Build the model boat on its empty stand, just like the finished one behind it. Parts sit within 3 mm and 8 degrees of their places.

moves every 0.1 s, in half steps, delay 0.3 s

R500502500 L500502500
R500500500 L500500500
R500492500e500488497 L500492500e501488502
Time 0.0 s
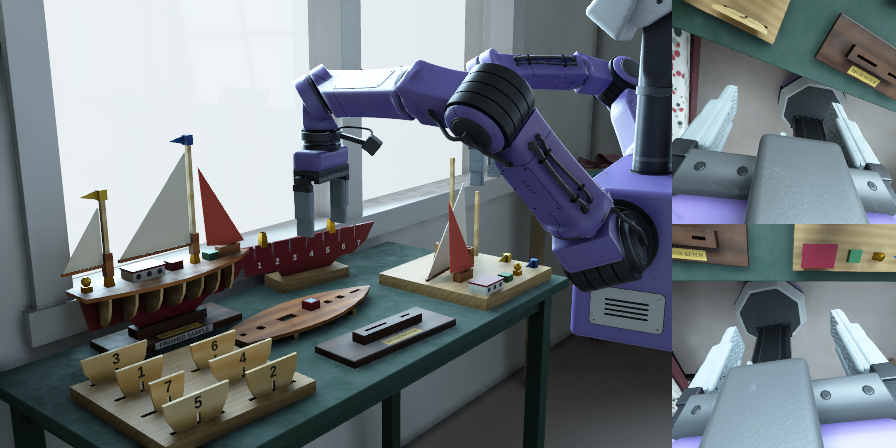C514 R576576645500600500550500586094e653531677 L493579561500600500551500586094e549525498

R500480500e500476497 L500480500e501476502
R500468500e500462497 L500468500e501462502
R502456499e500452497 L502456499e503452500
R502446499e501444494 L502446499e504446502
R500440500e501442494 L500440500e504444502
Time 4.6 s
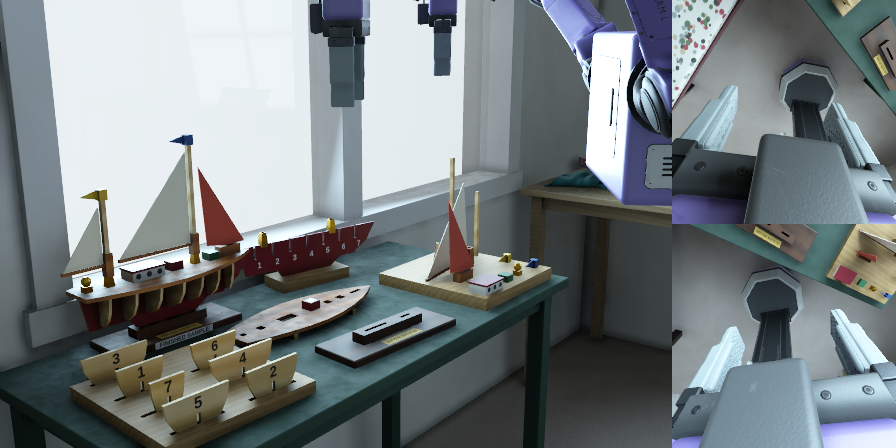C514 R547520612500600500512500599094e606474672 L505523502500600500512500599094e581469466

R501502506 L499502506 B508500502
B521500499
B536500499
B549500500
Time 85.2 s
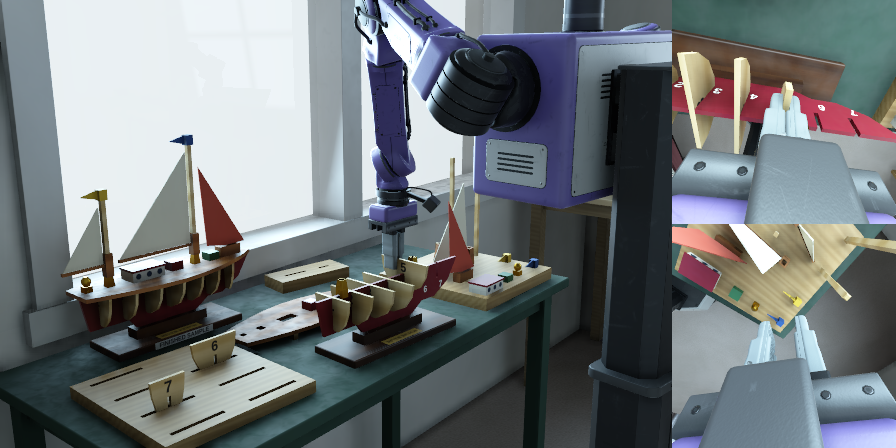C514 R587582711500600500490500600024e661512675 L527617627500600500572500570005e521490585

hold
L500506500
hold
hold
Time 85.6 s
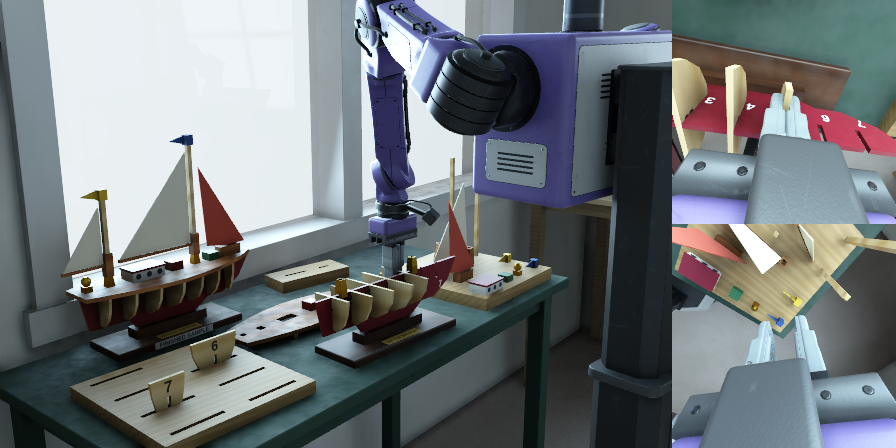C514 R587582712500600500490500600024e661512675 L527623627500600500572500570005e522495588

hold
L500504500500500500511
hold
hold
hold
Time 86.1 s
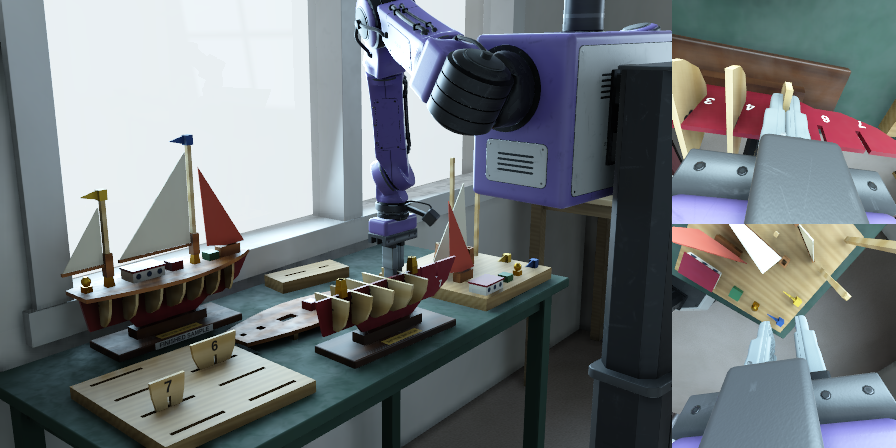C514 R587582711500600500490500600024e661512675 L527623627500600500572500570005e522495588

hold
hold
hold
hold
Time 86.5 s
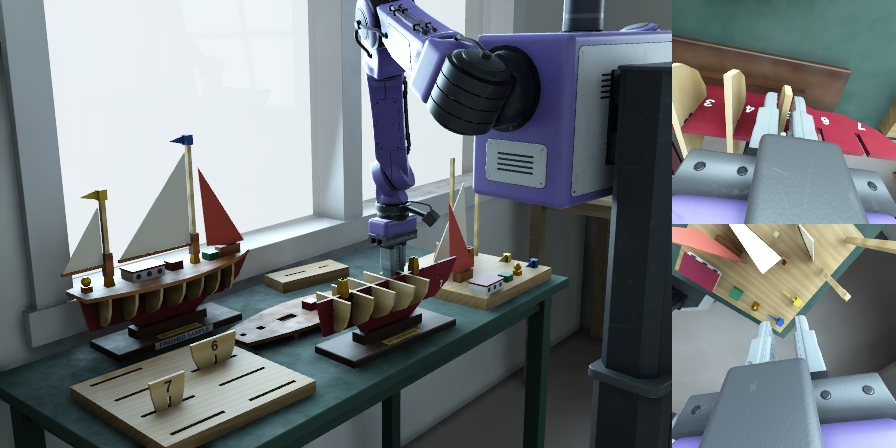C514 R587582711500600500490500600024e661512675 L527623627500600500572500570016e522496588

hold
hold
hold
L500486500
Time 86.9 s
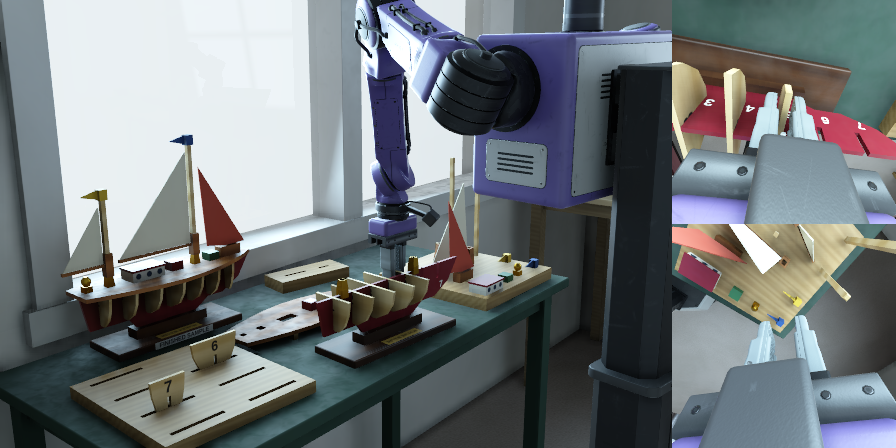C514 R587582711500600500490500600024e661512675 L527623627500600500572500570016e522496588

L500468500
L500448500
L496438499500498500514
L480446497500490500500e484456468
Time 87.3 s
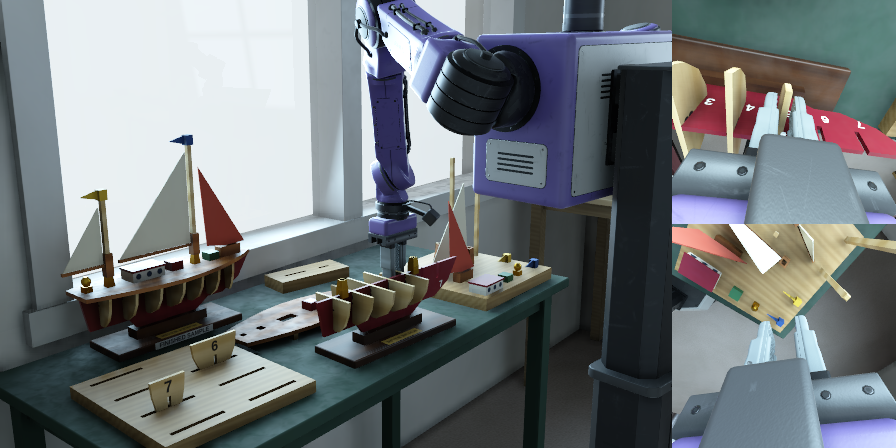C514 R587582712500600500490500600024e661512675 L527622627500600500572500570016e522495588

L460458497500478500500e478466469
L426470495500460500500e464478468
L398474494500446500500e456484465
L380478488500434500500e450488463
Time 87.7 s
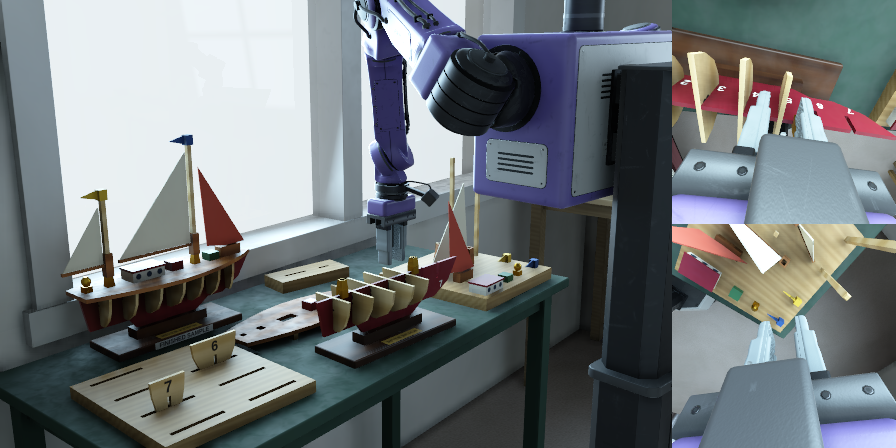C514 R587582711500600500490500600024e661512675 L525612627500600500570500572030e521488584

L372486477500430500500
L375496464500428500500
L377506451500430500500
L385516437499430502500
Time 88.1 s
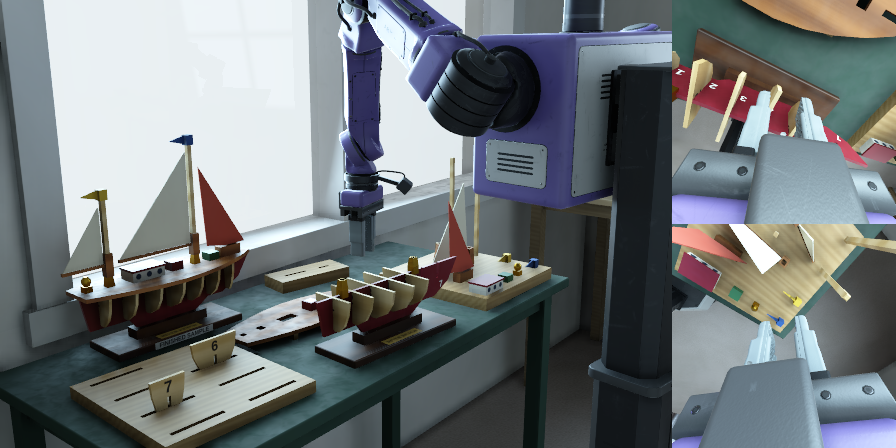C514 R587582712500600500490500600024e661512675 L509608626500600500544500590030e514485578

L391524429499430502500
L397532421499428502500
L399536418500428500500
L405538414500430500500
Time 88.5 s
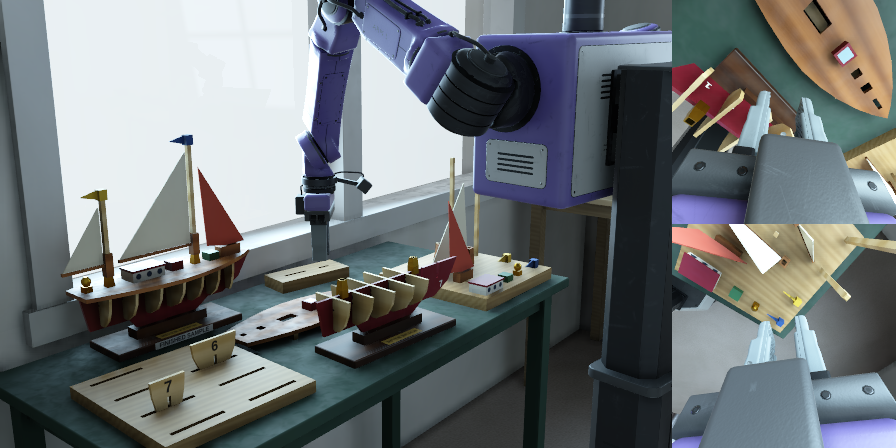C514 R587582711500600500490500600024e661512675 L491608619500600500509500600030e506486573

L409542412500430500500e451522461
L410542410500430500500
L411544409500432500500
L413542410499446502500
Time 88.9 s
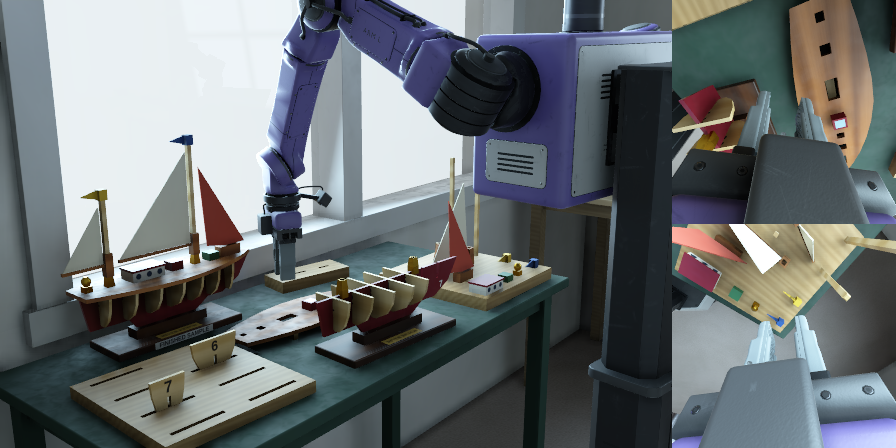C514 R587582711500600500490500600024e661512675 L472614604500600500463500593030e499489568

L415542414499466502500
L428536429499484502500
L445530444
L468520466
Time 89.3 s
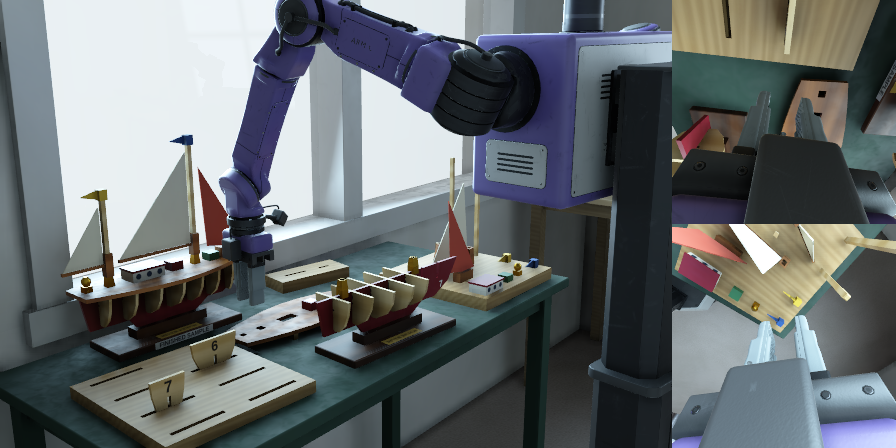C514 R587582711500600500490500600024e661512675 L458620590501600500434500575030e490494562

hold
hold
hold
hold
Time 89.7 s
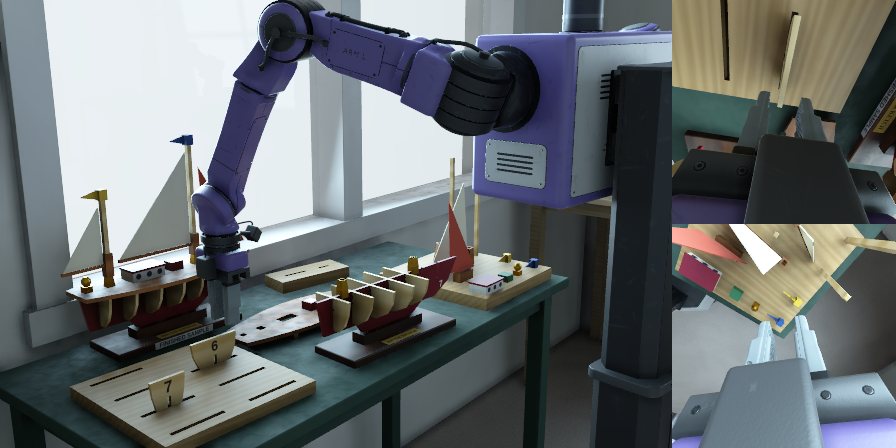C514 R587582711500600500490500600024e661512675 L448626579500600500429500570030e485500556

hold
L498514496
L496526492
L496546492
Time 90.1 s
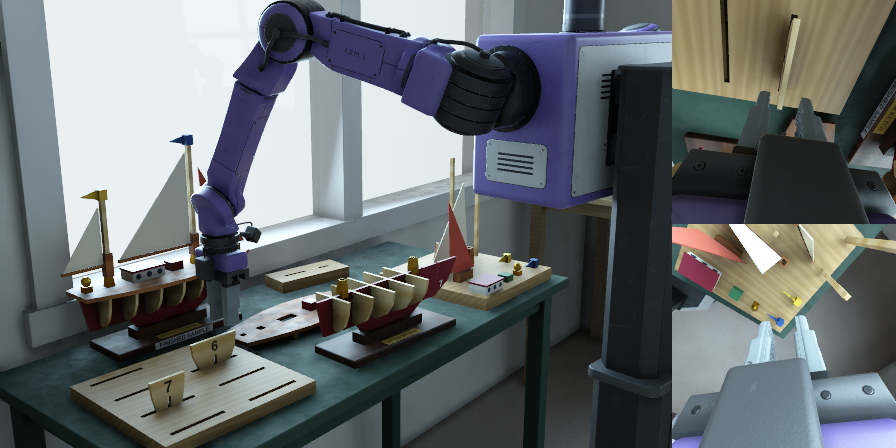C514 R587582712500600500490500600024e661512675 L448626579500600500429500570030e484500556

L495554494
L498554496
L498542499
L500526500502498501500
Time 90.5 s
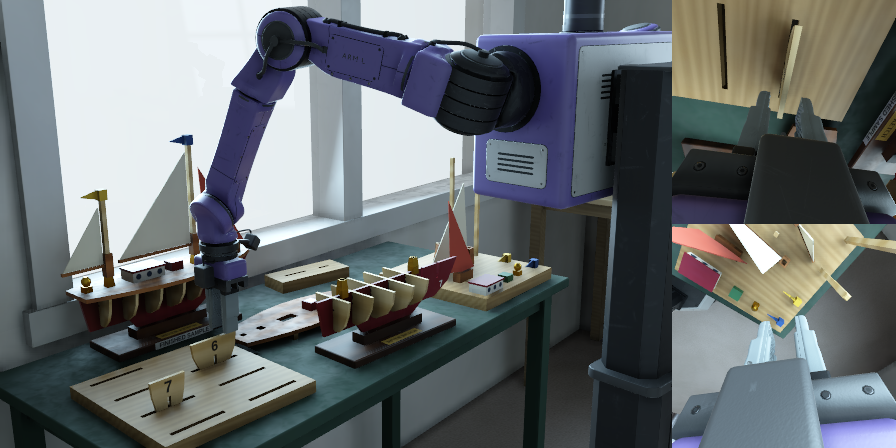C514 R587582711500600500490500600024e661512675 L447630578500600499429500570030e484503556

hold
hold
L501502498500500500470
hold
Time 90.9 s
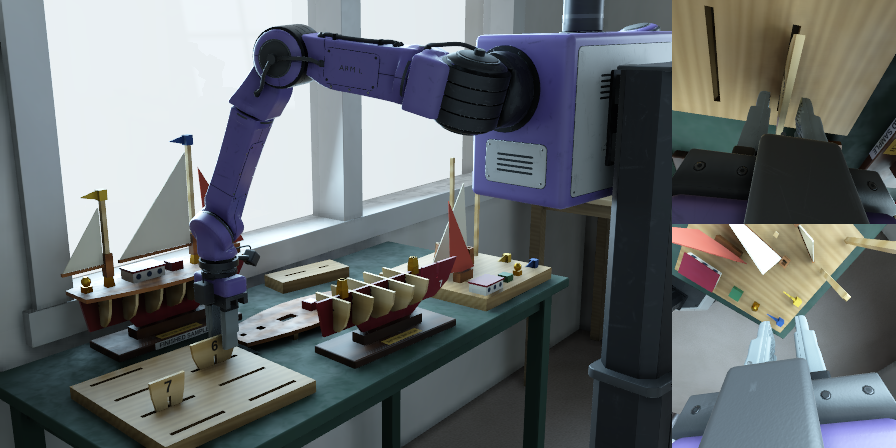C514 R587582711500600500490500600024e661512675 L447637578500600500429500570030e482510556

hold
hold
hold
hold
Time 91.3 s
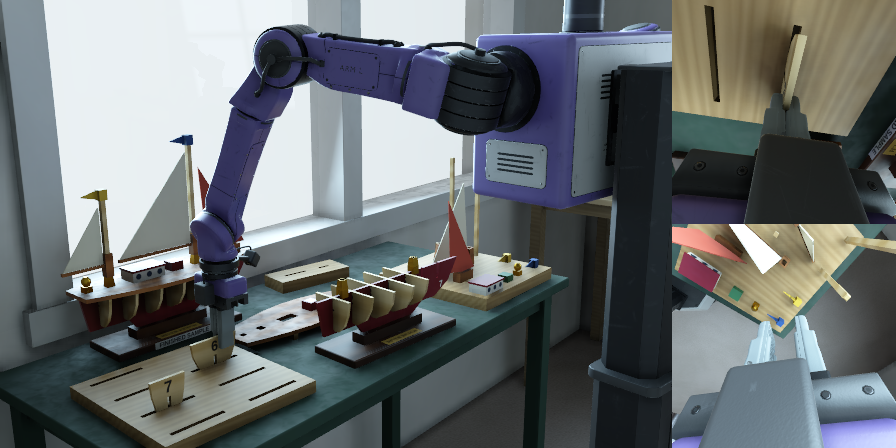C514 R587582711500600500490500600024e661512675 L447637578500600500429500570005e482510556

L500492500
L500480500
L500468500
L500460500500504500500
L502452501500520500500
L500446503500540500500
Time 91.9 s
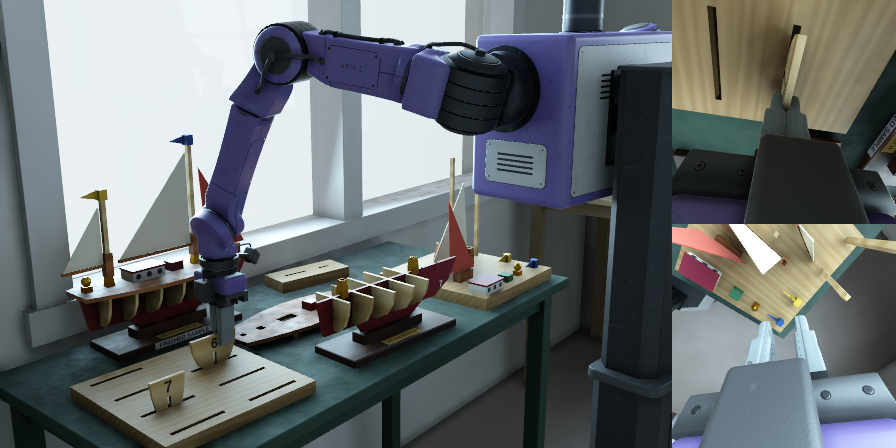C514 R587582711500600500490500600024e661512675 L447635578500600500429500570005e482509556

L506436509498560499500e507442468
L512430514498574499500
L514424521500580500500
L518424523500584500500
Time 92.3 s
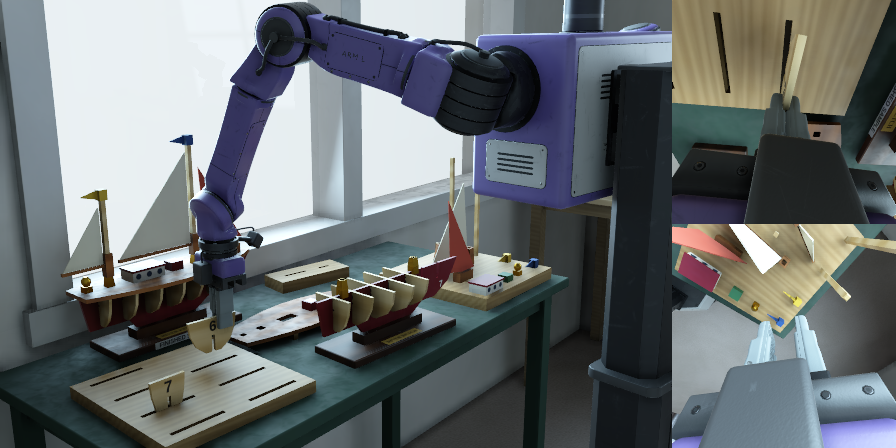C514 R587582711500600500490500600024e661512675 L447627578499600500436499576005e483502554

L519424524500584500500
L524426525498584499500
L533432529498584499500
L542442534498584499500
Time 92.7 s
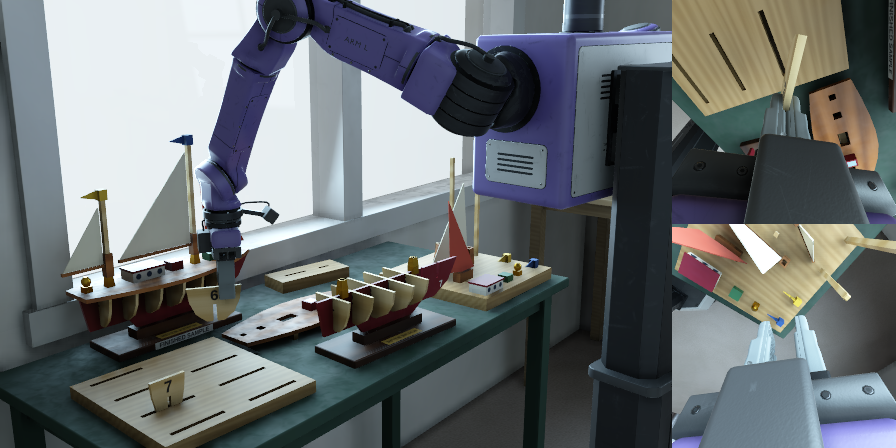C514 R587582711500600500490500600024e661512675 L449613581499600500481500598005e485492549

L551452538500584500500e514468475
L557460540500584500500
L562468544500584500500
L567474545500586500500
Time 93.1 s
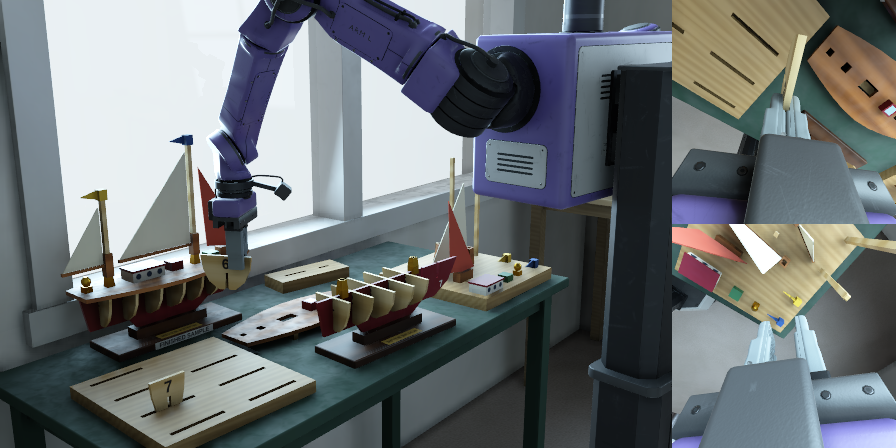C514 R587582711500600500490500600024e661512675 L455602586500600500530500595005e488484544

L569480544500586500500
L569482544500584500500
L571486543500584500500e501498498
L571490543498584499500
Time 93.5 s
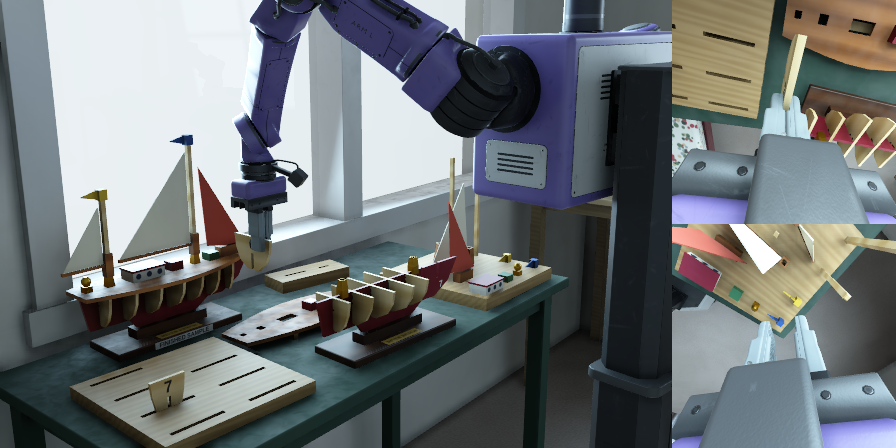C514 R587582711500600500490500600024e661512675 L464596593499600500568500574005e490481542

L573494542500584497500
L572494544501584498500
L572496544501584498500
L572496544500584500500e500510517
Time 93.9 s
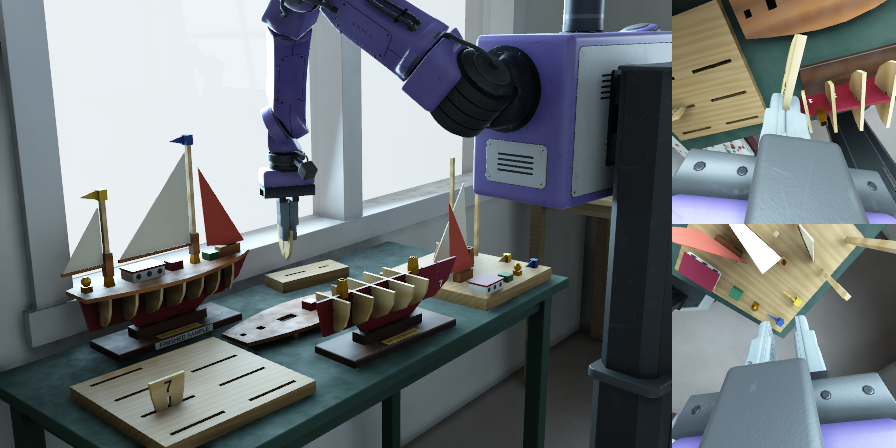C514 R587582711500600500490500600024e661512675 L477593601499600500596501526005e490480543

L572498544500584500500e497514520
L573500542500584500500
L573502542500584500500
L573502542500584500500
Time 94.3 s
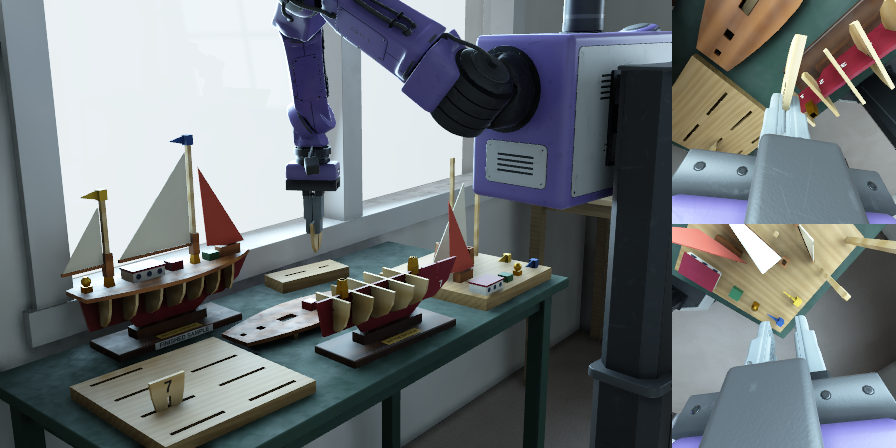C514 R587582711500600500490500600024e661512675 L488592608500600500599500483005e490482546

L573502542500584500500
L573502542501584498500e502522531
L573504542501584498500e502526534
L572504544501584498500e504526535
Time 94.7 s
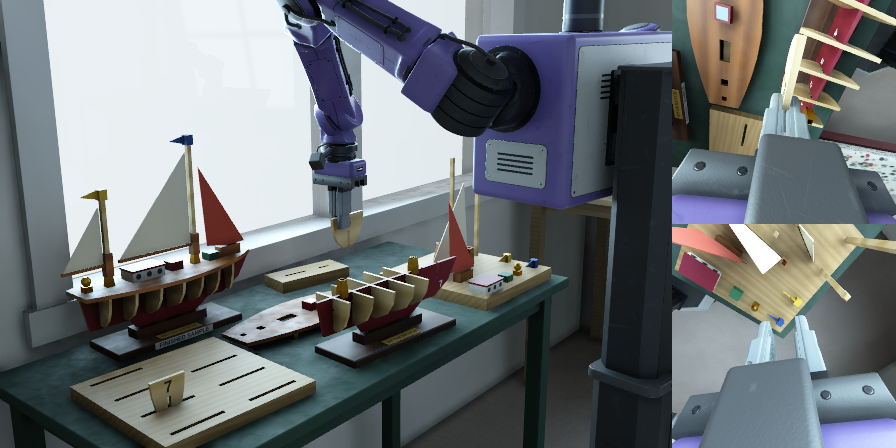C514 R587582711500600500490500600024e661512675 L502592616500600500575500433005e491484551

L572506544500584500500e509526542
L573506542500584500500e511528543
L573508542500584500500
L573512542501584498500
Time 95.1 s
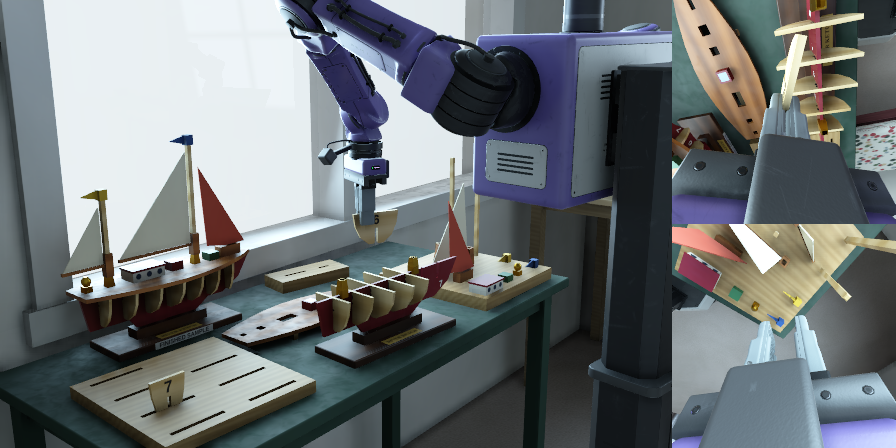C514 R587582711500600500490500600024e661512675 L513592622500600500540500408005e491489558

L572516541501584498500
L569524539501584498500
L554538531500582500500e513548540
L538552523502578501500e506556532
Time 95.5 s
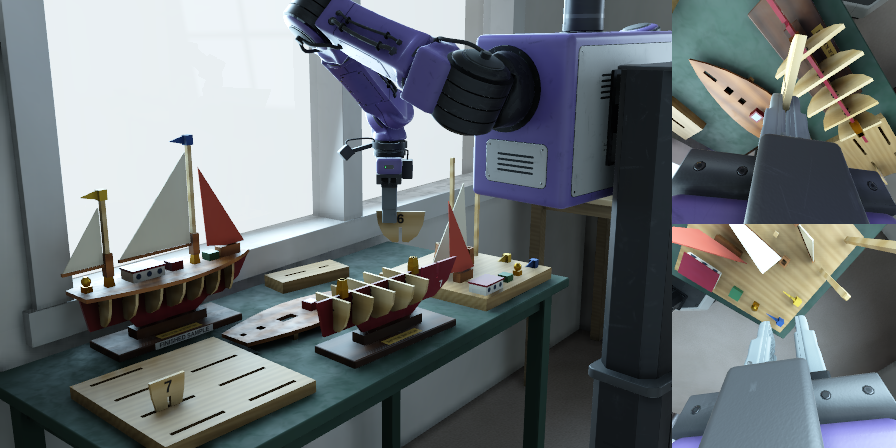C514 R587582711500600500490500600024e661512675 L527593630500600499485499401005e494494566

L520558513501566498500
L509554504501550498500
L502536501501528498500
hold
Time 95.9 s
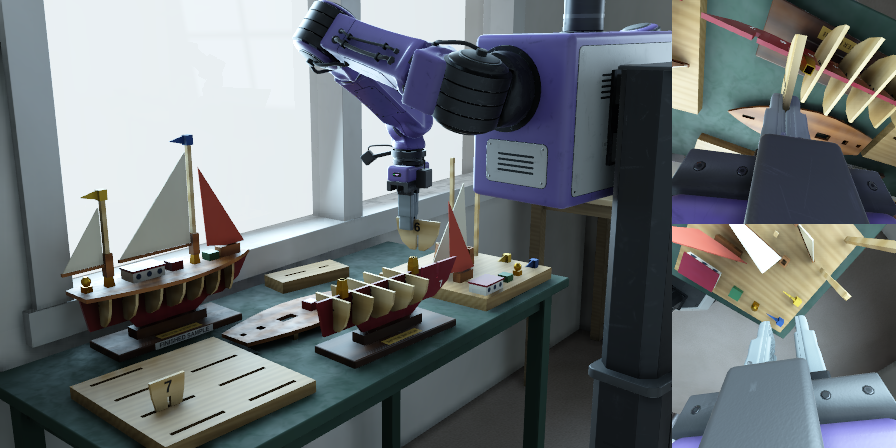C514 R587582712500600500490500600024e661512675 L535600635500600499441499419005e496502574

L500508500502504501500
hold
hold
hold
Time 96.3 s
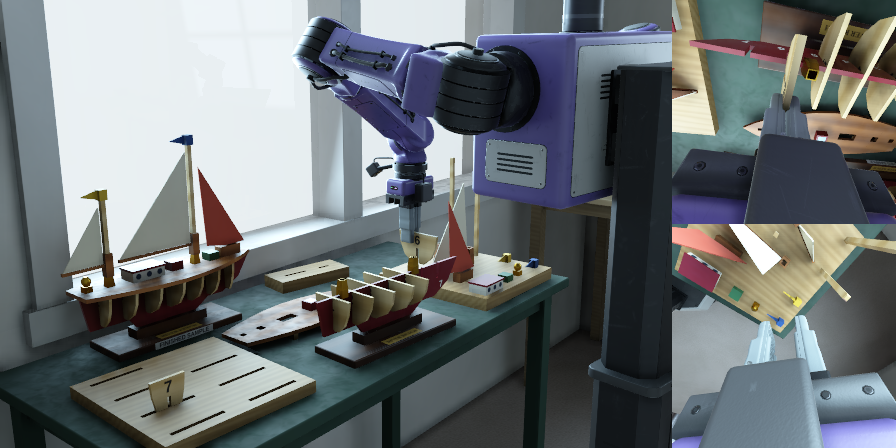C514 R587582711500600500490500600024e661512675 L536605636500600500428500430005e496509575

L498504499
L500508497
L500514497
L501520498
L500530500
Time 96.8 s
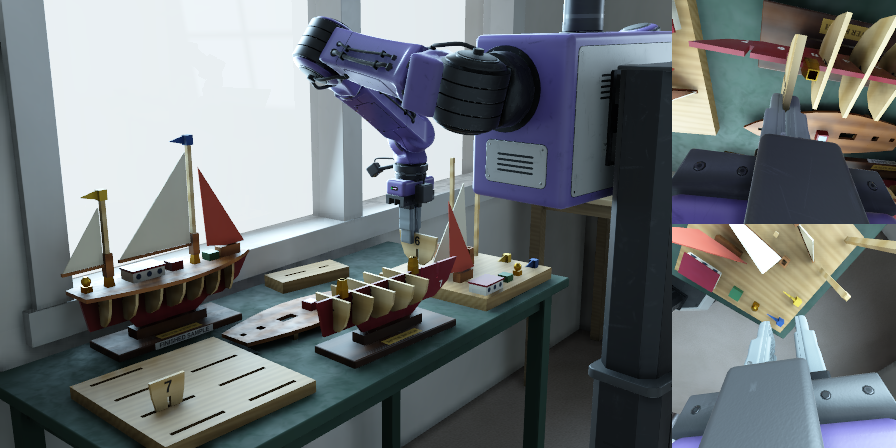C514 R587582711500600500490500600024e661512675 L536606636500600500428500431005e496509576

L500538500
L500542500
L500540500
L500532500
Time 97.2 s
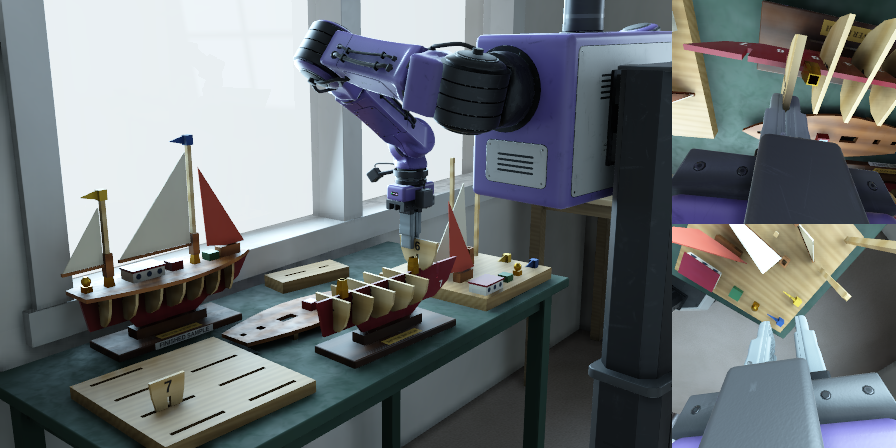C514 R587582711500600500490500600024e661512675 L536609636500600500428500431005e496510576

L500524500
hold
L498508499
hold
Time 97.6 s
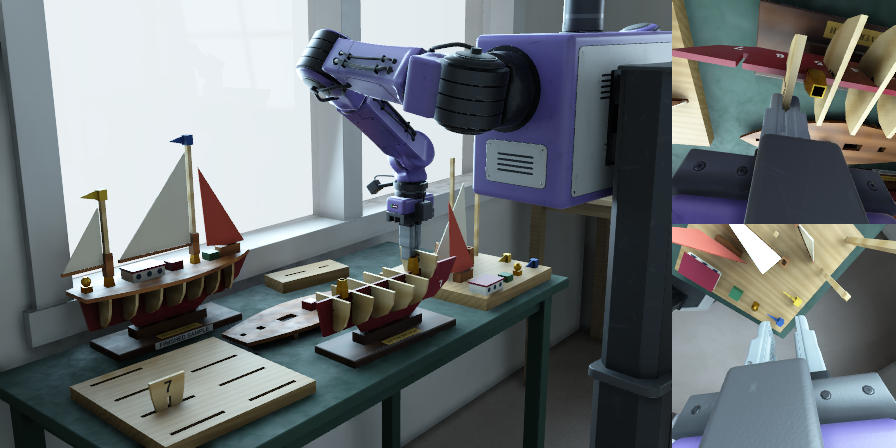C514 R587582711500600500490500600024e661512675 L536615636500600500428500430005e497514578

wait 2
L503500492e495494494
L508494489
L508496489
L505500494
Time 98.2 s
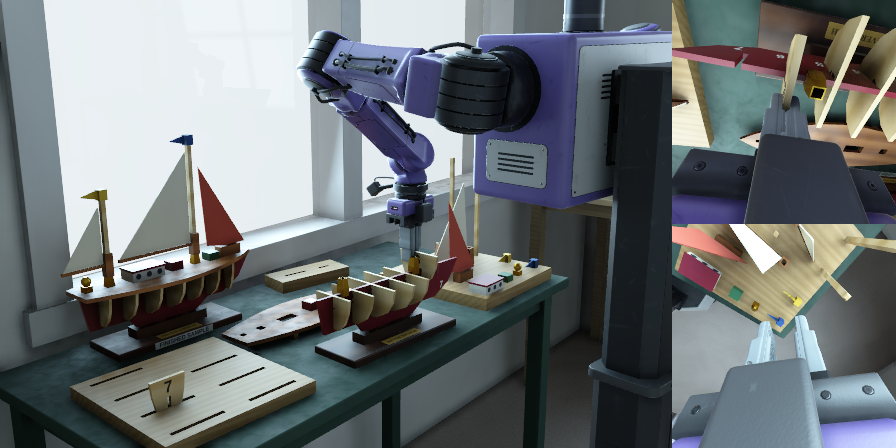C514 R587582711500600500490500600024e661512675 L536615636500600500428500430005e497514578

L502506497
L501510498
L500510500
hold
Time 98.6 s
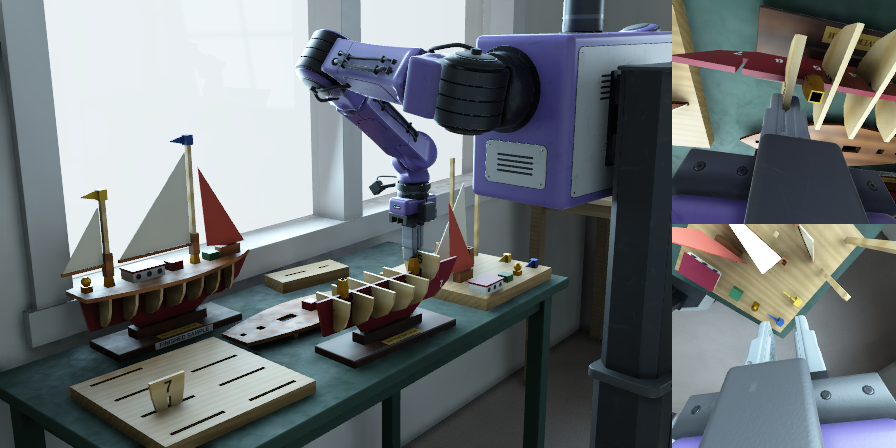C514 R587582711500600500490500600024e661512675 L537615634500600500428500431005e497514577

hold
hold
L500520500
L500538500500498500500
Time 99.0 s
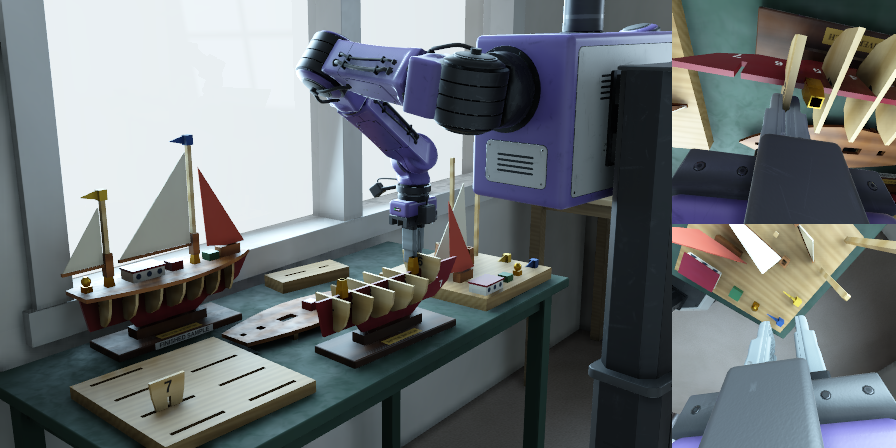C514 R587582712500600500490500600024e661512675 L537616634500600500428500431005e497514578

L500546500
L500542500
L501526498
L501514498
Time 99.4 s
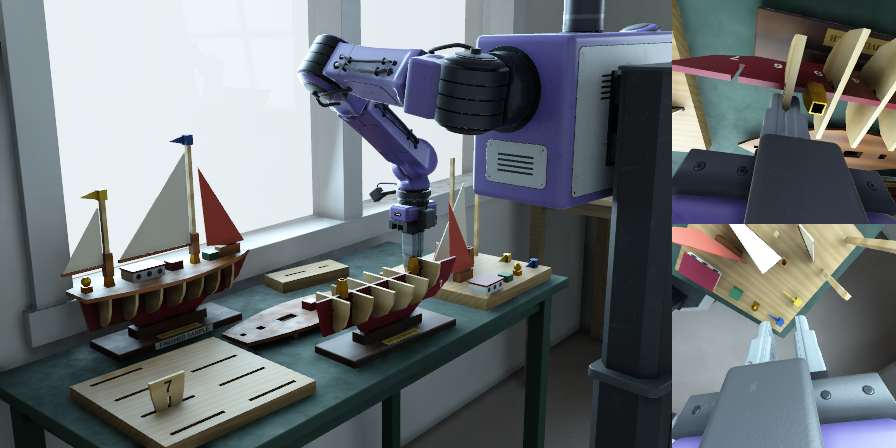C514 R587582711500600500490500600024e661512675 L537618634500600500428500430005e498516578

hold
hold
hold
hold
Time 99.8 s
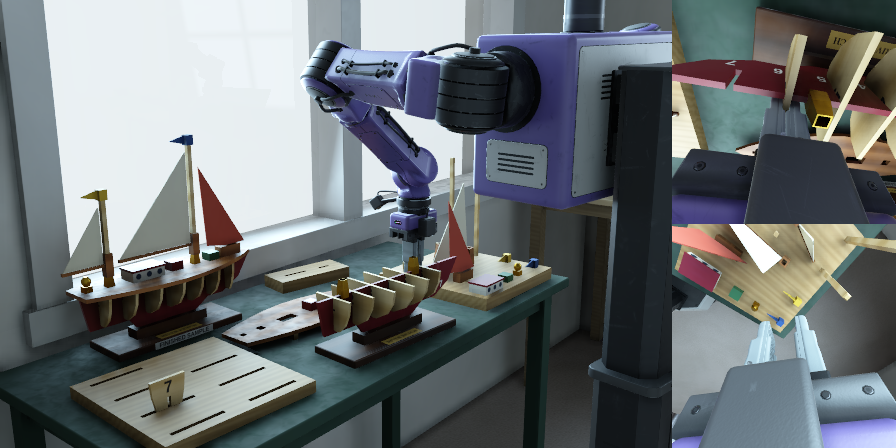C514 R587582711500600500490500600024e661512675 L538622634499600500429500430005e499518580

L499508502
hold
hold
L503506500
L504506498
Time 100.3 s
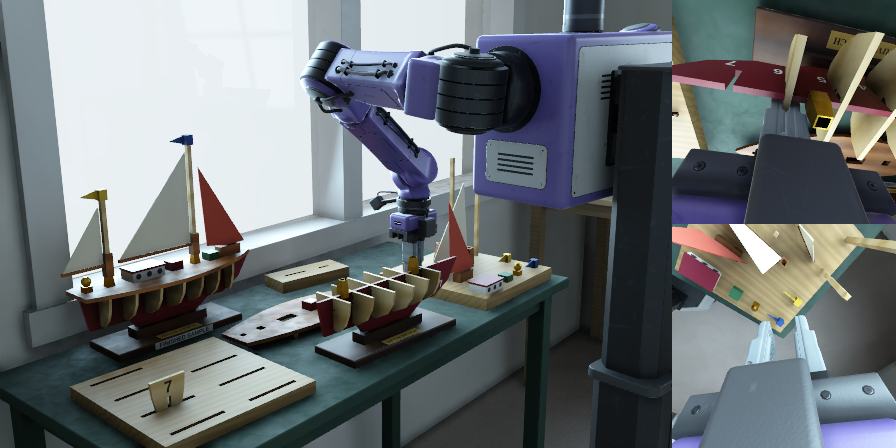C514 R587582711500600500490500600024e661512675 L537623634499600500429500430005e499519580

L504506495
L501506496
L497504498
hold
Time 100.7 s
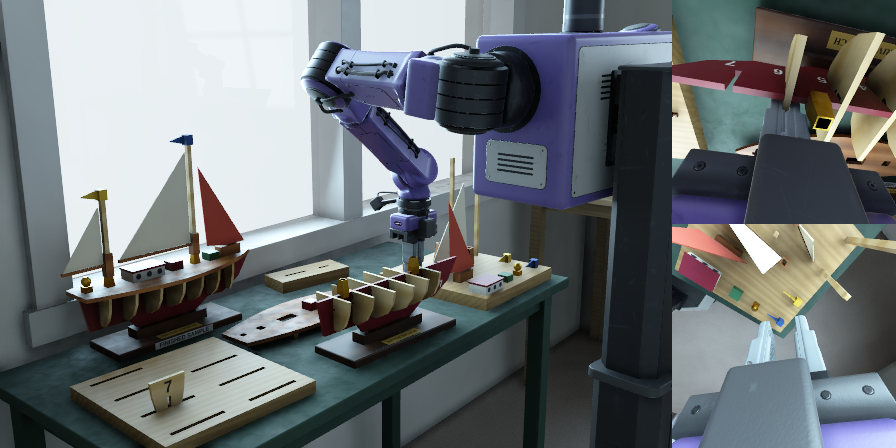C514 R587582711500600500490500600024e661512675 L538623634499600500429499430005e499519580

L499506502
L500504500
Le495504496
hold
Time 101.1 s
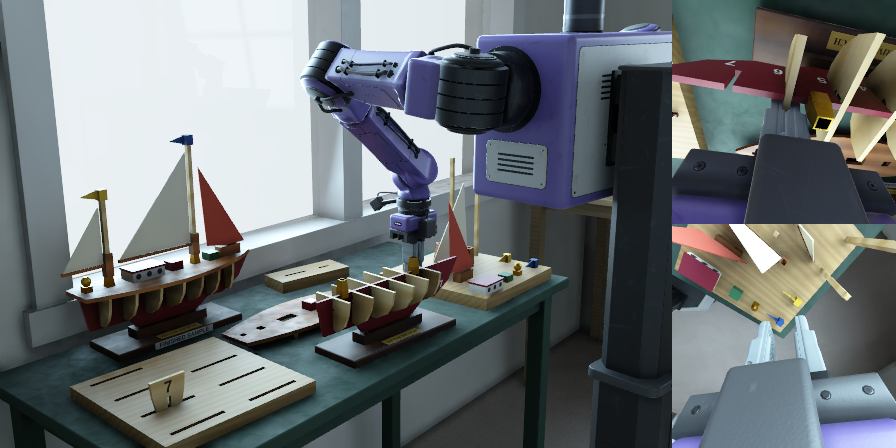C514 R587582712500600500490500600024e661512675 L538623634500600500429500430005e499518580

L500504500
hold
hold
L500504500500500500511
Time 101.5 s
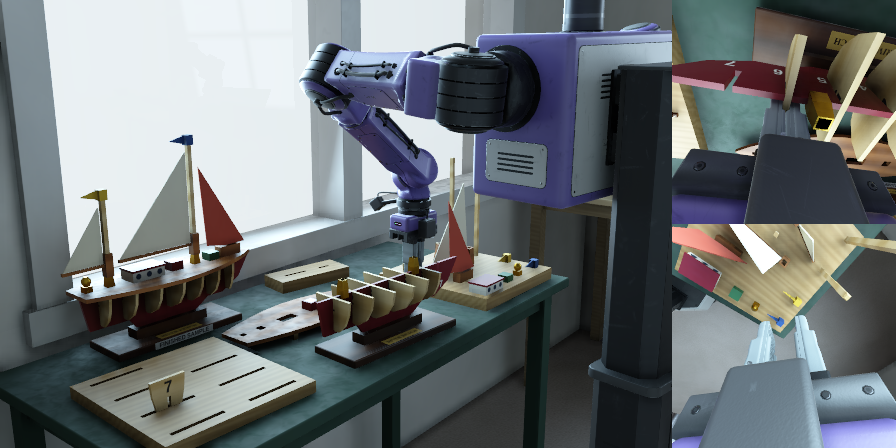C514 R587582711500600500490500600024e661512675 L538623634499600500429500430005e498519579

hold
hold
hold
hold
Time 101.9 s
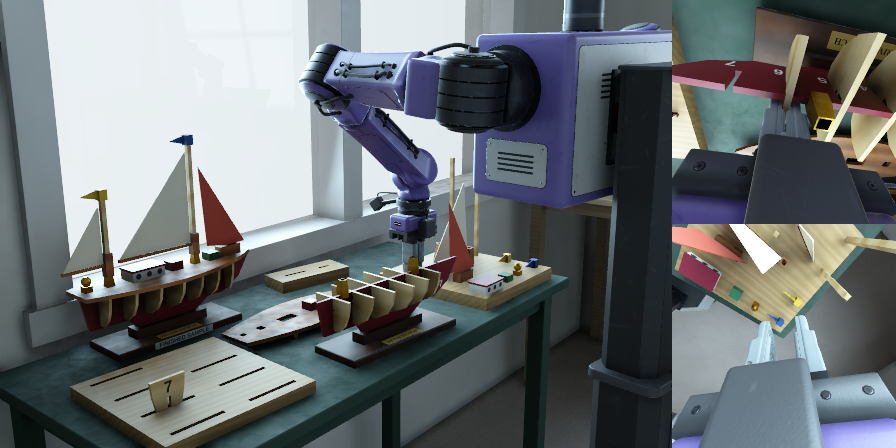C514 R587582711500600500490500600024e661512675 L538623634500600500429500430006e498520579

hold
L495506496500500500500
hold
hold
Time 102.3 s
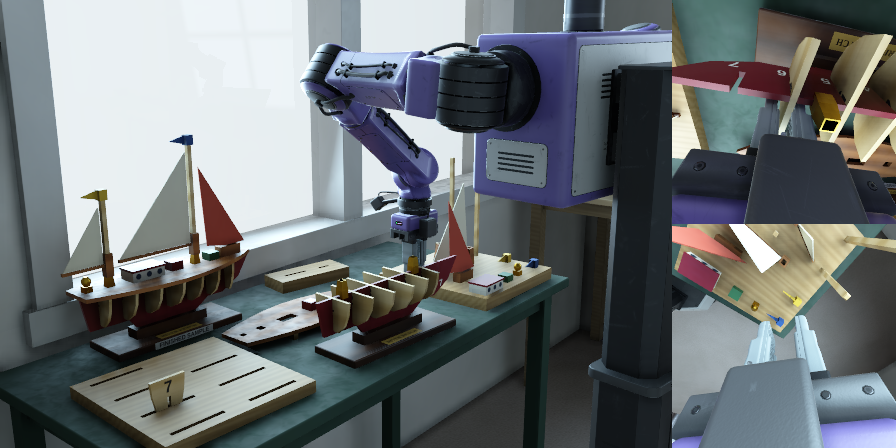C514 R587582712500600500490500600024e661512675 L538623635500600500429500430014e498520580

L495484494
L495460494
L495434496
L497420498500500500514
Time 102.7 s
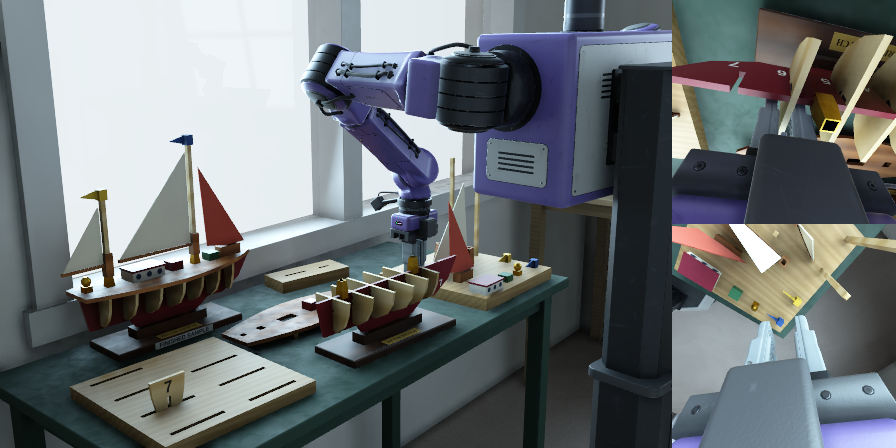C514 R587582712500600500490500600024e661512675 L538623635500600500429500430015e499520580

L491428488500494500500
L478448473500484500500e473452460
L455468447500472500500e460458443
L433480423500460500500e449456422
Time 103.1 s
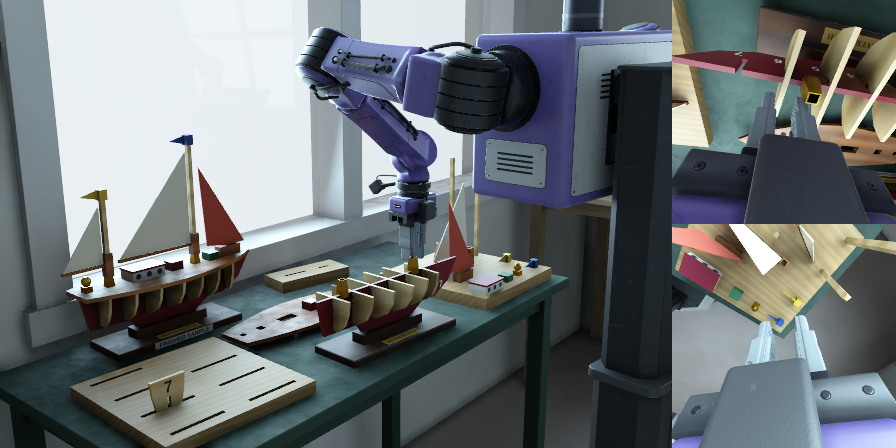C514 R587582711500600500490500600024e661512675 L537614634500600500429500430020e497513577

L419486405498452499500e447456408
L414490398498448499500e448458399
L413492395498448499500e452460390
L413492395500448500500e459468385
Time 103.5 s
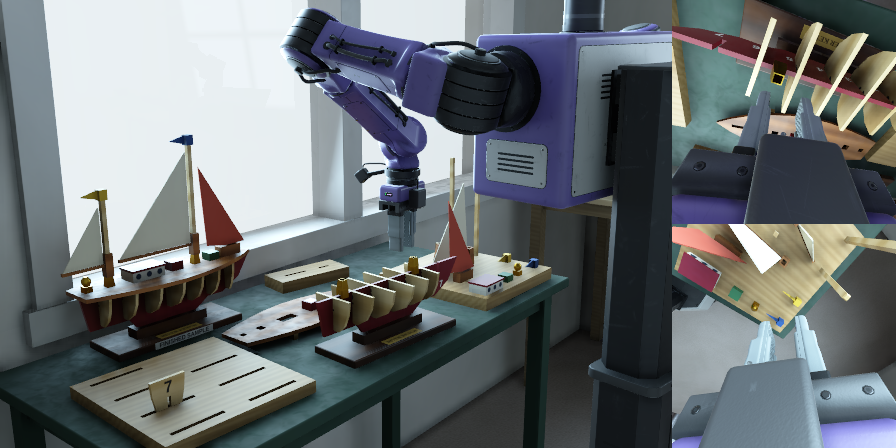C514 R587582712500600500490500600024e661512675 L529606625500600501442500419029e491506569

L412494397500448500500e465474379
L411496399499448502500e470484376
L408502399497448500500
L407506401497448500500
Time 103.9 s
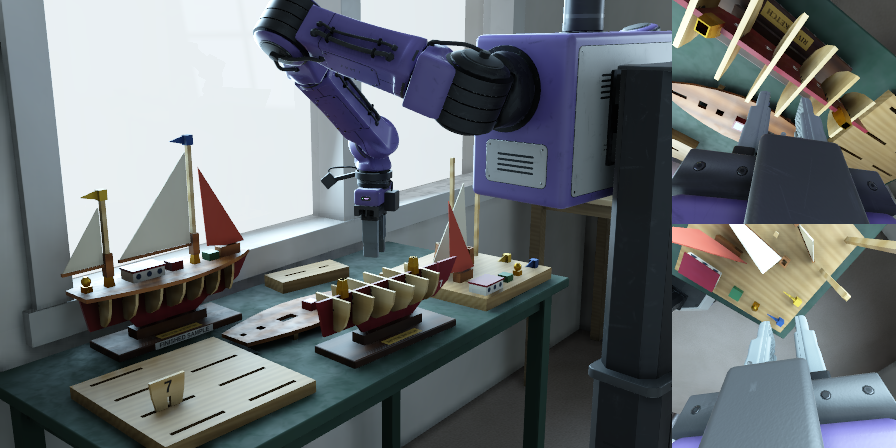C514 R587582712500600500490500600024e661512675 L515604608500600501469501405029e483499552

L404512401497448500500
L404514404499448502500e498518372
L403520406499446502500e504530374
L402524407499446502500e511538378
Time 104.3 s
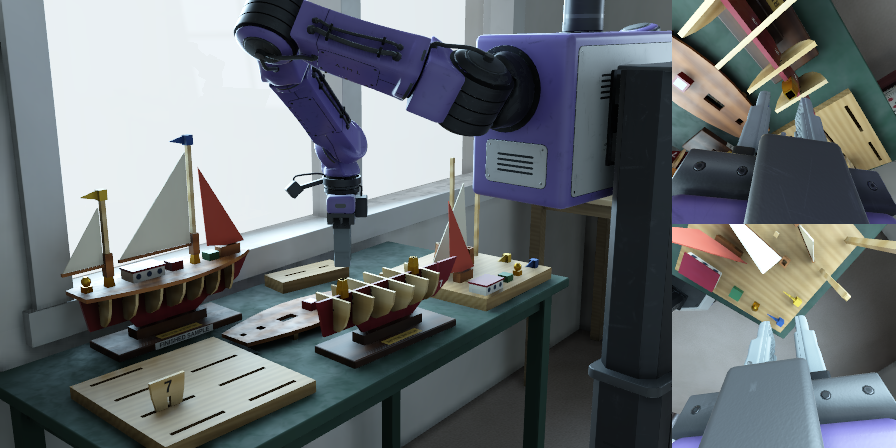C514 R587582711500600500490500600024e661512675 L500603591500600501498501400029e478498531

L398530409498446499500e517540390
L397532411497448500500e521546398
L397536414497448500500
L398540416497448500500
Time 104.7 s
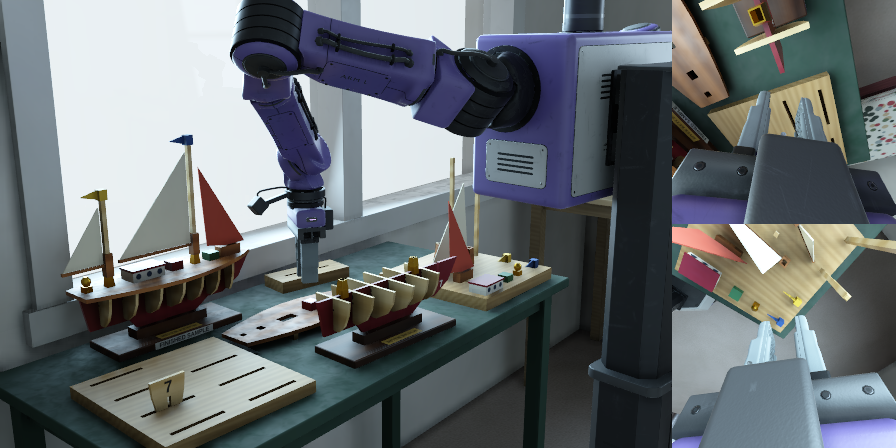C514 R587582711500600500490500600024e661512675 L486606577500600501525501403029e479502509

L397544418499448502500e521550441
L397546418499450502500e521548448
L395548420499464502500e517546460
L394548418
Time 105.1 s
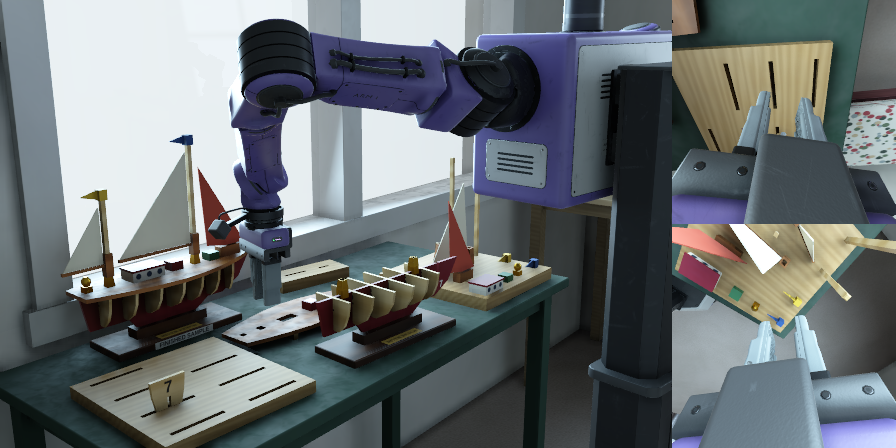C514 R587582711500600500490500600024e661512675 L467611561501600501556500417029e482511494

L395548420
L399544425499498502500
L415540437
L433532453
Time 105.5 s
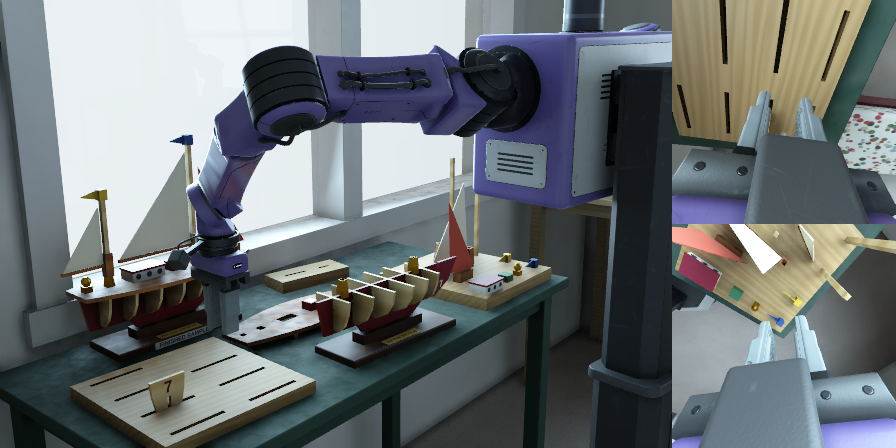C514 R587582711500600500490500600024e661512675 L450619548501600501571500430029e485518487

L460522473
hold
L494504498
L497502500
